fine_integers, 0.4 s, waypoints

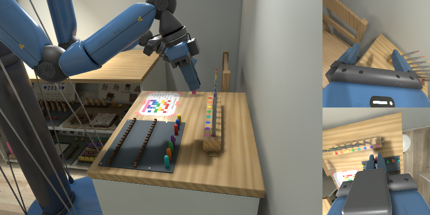R 610 -75 1014, 34 0 -94, 0 -100 0, 11. L 551 309 950, 82 18 -54, 38 -88 29, 94. Base. Camera 676 -674 1273, -24 85 -48, 97 22 -9
60999,-7547,101356,30934,62,5468,1116,55073,30931,95037,25949,7557,14683,9400,0,0,0

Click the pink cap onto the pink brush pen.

66179,-7971,101970,30925,-31,5497,16,55078,30911,95030,25951,7557,14679,9400,11,-1,-1
